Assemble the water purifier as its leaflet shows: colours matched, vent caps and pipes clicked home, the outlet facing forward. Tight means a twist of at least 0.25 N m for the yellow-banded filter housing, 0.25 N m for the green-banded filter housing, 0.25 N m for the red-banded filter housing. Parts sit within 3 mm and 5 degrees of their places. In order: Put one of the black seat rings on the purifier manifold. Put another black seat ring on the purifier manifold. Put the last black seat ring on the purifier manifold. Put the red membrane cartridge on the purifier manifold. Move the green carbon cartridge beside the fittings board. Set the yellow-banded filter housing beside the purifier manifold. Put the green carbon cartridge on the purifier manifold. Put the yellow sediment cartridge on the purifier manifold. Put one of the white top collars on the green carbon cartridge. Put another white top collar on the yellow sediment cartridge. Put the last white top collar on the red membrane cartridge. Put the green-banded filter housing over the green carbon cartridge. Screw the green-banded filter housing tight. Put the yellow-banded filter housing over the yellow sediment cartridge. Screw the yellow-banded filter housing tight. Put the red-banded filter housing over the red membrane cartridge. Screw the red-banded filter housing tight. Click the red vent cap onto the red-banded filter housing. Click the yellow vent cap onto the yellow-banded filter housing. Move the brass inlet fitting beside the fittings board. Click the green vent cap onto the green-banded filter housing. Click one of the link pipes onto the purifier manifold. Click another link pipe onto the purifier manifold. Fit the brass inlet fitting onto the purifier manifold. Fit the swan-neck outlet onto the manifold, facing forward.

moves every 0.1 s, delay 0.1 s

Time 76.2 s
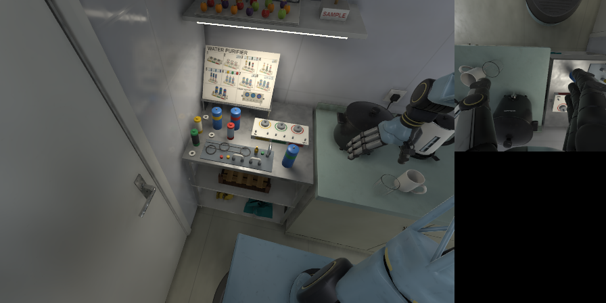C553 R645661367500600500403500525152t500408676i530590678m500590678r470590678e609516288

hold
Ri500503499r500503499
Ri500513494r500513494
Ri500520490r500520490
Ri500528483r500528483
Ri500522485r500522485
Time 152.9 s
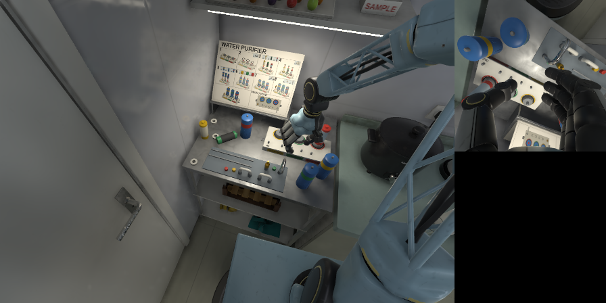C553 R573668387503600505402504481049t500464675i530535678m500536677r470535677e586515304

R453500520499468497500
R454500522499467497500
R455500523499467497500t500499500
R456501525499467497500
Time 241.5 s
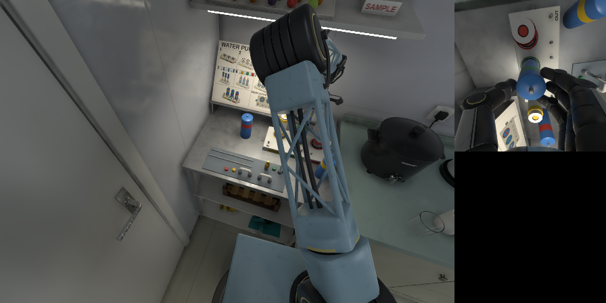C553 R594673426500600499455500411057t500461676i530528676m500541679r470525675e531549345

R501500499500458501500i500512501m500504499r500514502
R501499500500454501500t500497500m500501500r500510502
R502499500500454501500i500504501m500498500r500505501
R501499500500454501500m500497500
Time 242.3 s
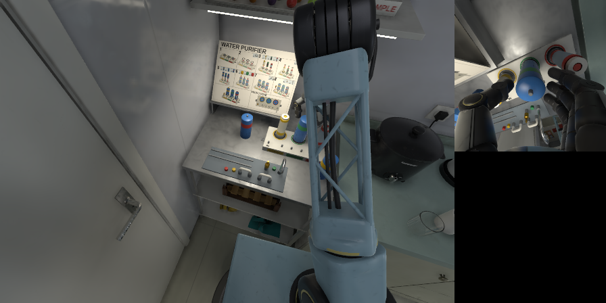C553 R595672426501600499575499434066t500455676i530542678m500544678r470542678e547541341

R501499501500454501500
R500499500500453501500
R500500500500452501500
R500500500500452501500
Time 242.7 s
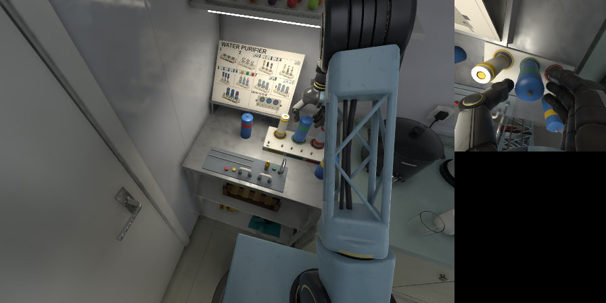C553 R595672426500600499600500498065t500455676i530542678m500543678r470542678e556538339

R500499500500452500500
R500500500500452500500
R500500500500453501500
R500500501500453501500
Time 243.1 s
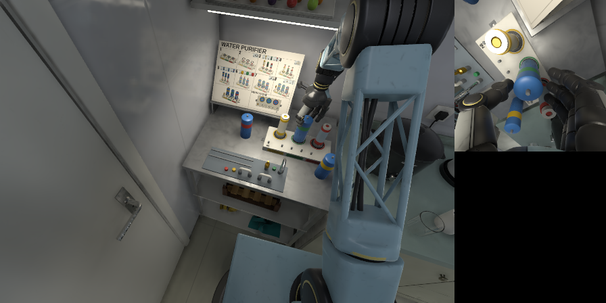C553 R595672426501600500575500566065t500455676i530542678m500543678r470542678e565536337

R500499501500452501500
R500499500500452501500
R500500500500452501500
R500500500500452500500t500501500
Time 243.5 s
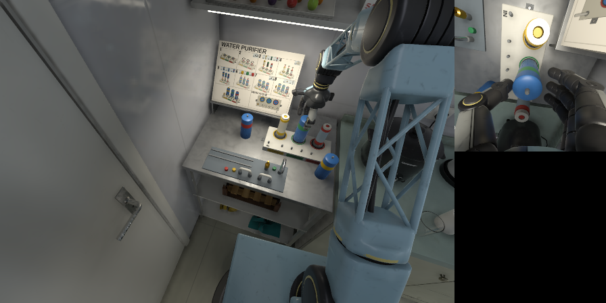C553 R594672426500600500511500599065t500454676i530542678m500543678r470542678e574535335

R500500500500453500500
R499500499500453501500t500502500
R500500499499452501500
R500500500500452500500
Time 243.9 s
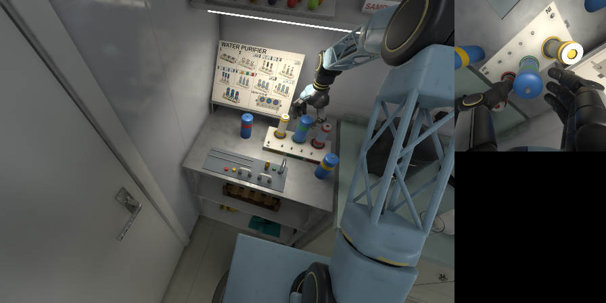C553 R594672426500600500442500581065t500455676i530542678m500543678r470542678e583535334

R499500500500452500500t500501500e516502496
R500499499500452500500t500499500
R501499499500453501500
R501500499500453501500
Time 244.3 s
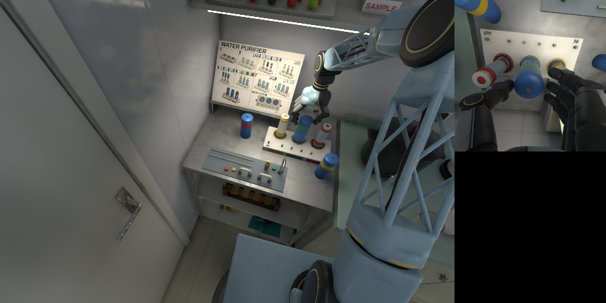C553 R594672426501600500402501520064t500456676i530542678m500543678r470542678e591536332

R500501499500454500500
R499500500500454500500
R500499500499454501500
R501500500499455501500
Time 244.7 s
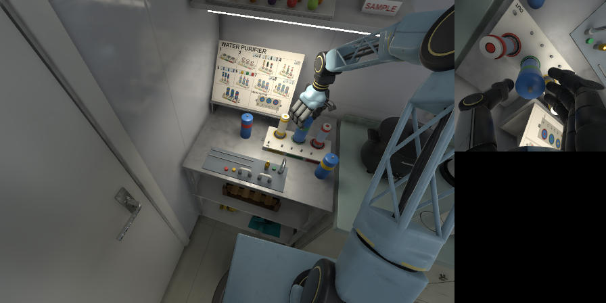C553 R594672426501600500413501451065t500455676i530542678m500543678r470542678e600538330

R501501499500455500500
R500500500500455500500
R500499499500460501500
R501500500500468501500
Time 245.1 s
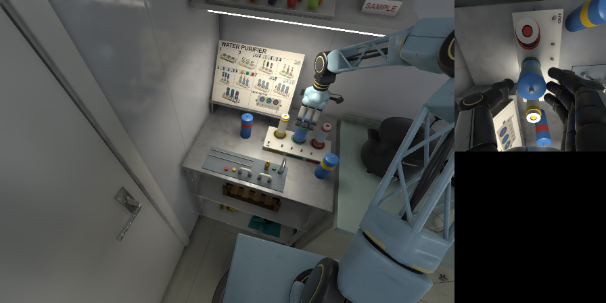C553 R594672426501600500465500406065t500455676i530542678m500543678r470542678e609542329

R501500500500482500500
R500500500500494500500
hold
hold
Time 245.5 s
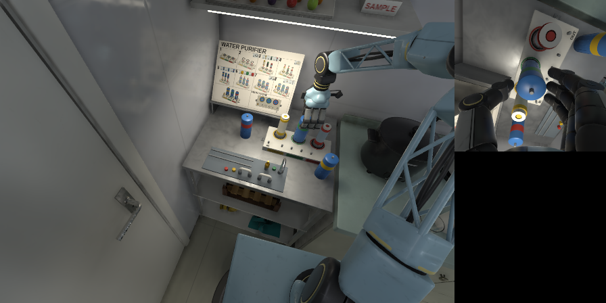C553 R595672426500600500495500400065t500455676i530542678m500543678r470542678e613544328

Rt500501500i500499500m500499500r500499500
Rt500505500i500495500m500495500r500496500
R500500500500501500500t500508500i500492500m500492500r500492500
R500500500500503500500t500511500i500489500m500489500r500489500
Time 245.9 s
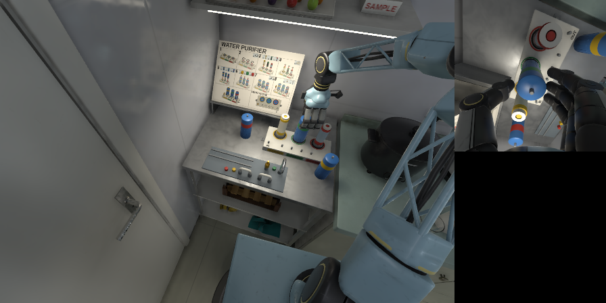C553 R595672426500600500495500400061t500457676i530540678m500541678r470540678e613544328

R499500500500512500500t500502500i500499500m500499500r500499500
R499500500500523500500t500509498i500497499m500494499r500498499
R499500501500534500500t500520494i500493498m500488497r500494498
R499500501501542499500t500529490i500487496m500482496r500487497
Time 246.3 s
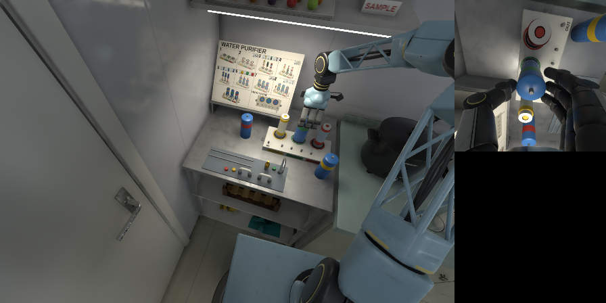C553 R594672425500600499470499405053t500463676i530534678m500539679r470535678e610543329

R499500500500545499500m500482495r500489497
R497499499500546500500t500529489i500488497m500473494r500488497
R497499500501546500500t500530489
R497499500501546499500r500492498
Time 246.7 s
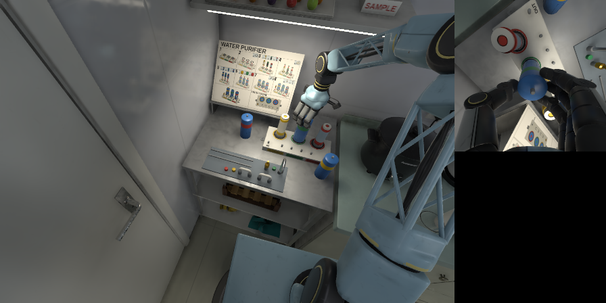C553 R595673426500600499416499446051t500466675i530525676m500540678r470525676e602539330

R496499501500546499500i500491498
R496499502500547499500t500529490i500492498r500493499
R496499503501548499500
R496499504501548499500
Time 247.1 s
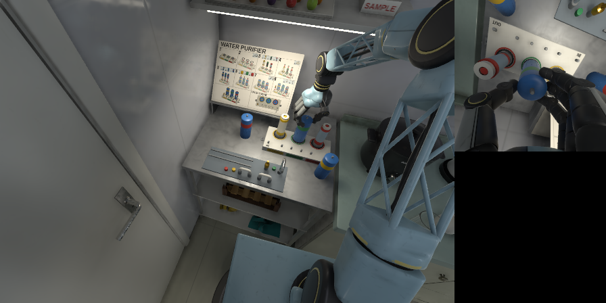C553 R595673425500600499401500514051t500466675i530525676m500539678r470524676e593537332

R497499504500548499500t500529490i500494499m500476495r500496499
R497499505500548499500t500528491i500495499m500477495r500497499
R498499505501548499500t500527491m500478495
R498499506501548499500t500527491i500496499r500498499
